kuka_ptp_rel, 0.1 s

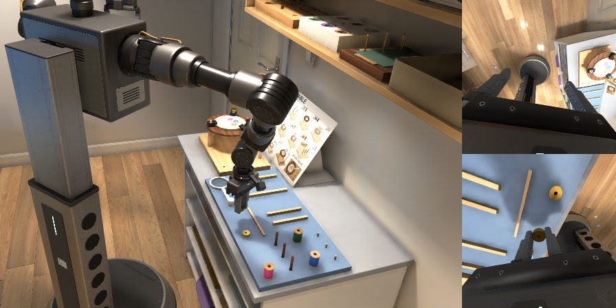R joints 67 93 -124 124 -37 -27 -157, 178 -511 77, 1 0 -100, -99 11 -1, 25. L joints 143 31 -117 122 -69 39 -157, 418 221 499, 0 0 -100, 42 -91 0, 110. Torso joints 846. Base. Camera -809 -1058 930, 74 45 -50, 54 -84 5

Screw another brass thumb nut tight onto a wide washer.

R: PTP_REL {A1 1.30, A2 -2.73, A3 2.30, A4 0.89, A5 -4.49, A6 0.06, A7 3.17}
R: GRIP(0.3)
L: PTP_REL {A1 0.08, A2 0.07, A3 0.08, A4 0.19, A5 0.02, A6 0.01, A7 0.16}
